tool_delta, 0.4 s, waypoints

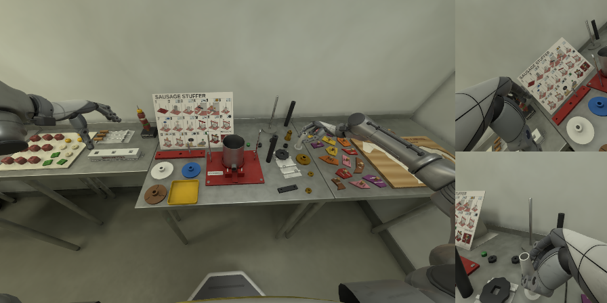R 385 521 594, -61 79 2, -18 -16 97, 17, tips 16 33 134, 26 66 135, 7 67 135, -11 47 61. L -405 321 398, 4 98 17, -20 17 -96, 104, tips 9 10 133, 25 -112 135, 6 -113 135, -11 -113 131. Base. Head -3 46. Camera 636, 0 72 69, 100 0 0

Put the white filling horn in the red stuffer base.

R559449513496483470486t502520494i498492497m499490496r500499500 L499500501500499499500 B500500500 E499500
